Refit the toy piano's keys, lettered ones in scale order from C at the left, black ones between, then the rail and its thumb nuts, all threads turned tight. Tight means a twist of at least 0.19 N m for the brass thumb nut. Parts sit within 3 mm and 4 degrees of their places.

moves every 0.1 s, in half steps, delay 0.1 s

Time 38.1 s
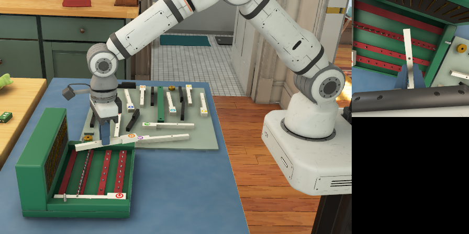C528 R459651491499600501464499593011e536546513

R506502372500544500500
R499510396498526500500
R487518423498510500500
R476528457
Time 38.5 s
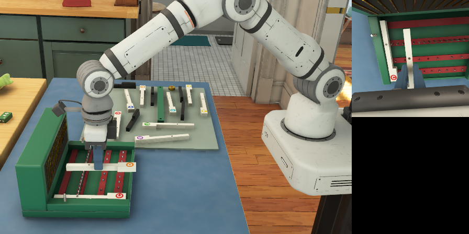C528 R459652465499600501493499600011e535553500

R473532483
R482522497
hold
hold
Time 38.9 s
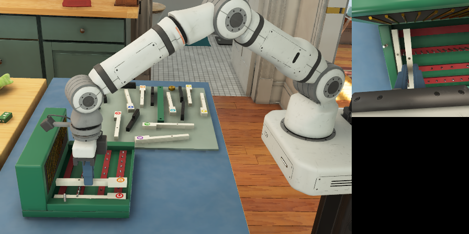C528 R454657459500600501494499600011e531561496

hold
hold
R500504500500502500500
R500506500
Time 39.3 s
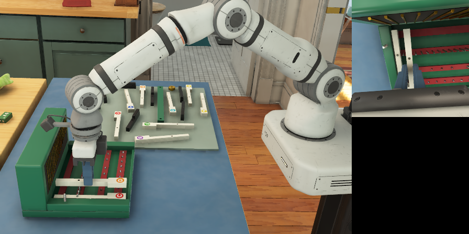C528 R455657459499600500494499600011e531561496

R500508500
R500508502
R500508502
R500506500
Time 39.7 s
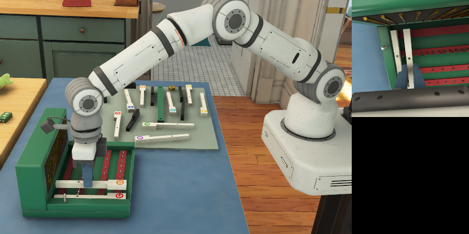C528 R454659459499600500495499600011e530562496

R500508500
R502508500
R502510500
R500508500
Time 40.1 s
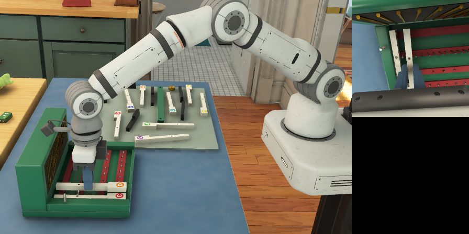C528 R454661459499600501495499600011e530562496

R500510500
R500510500
R500510500
R500508500
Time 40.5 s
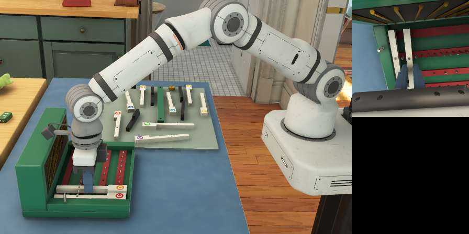C528 R454663459499600500495499600011e529563496

hold
hold
hold
R500500500500500500510
R500500500500500500508
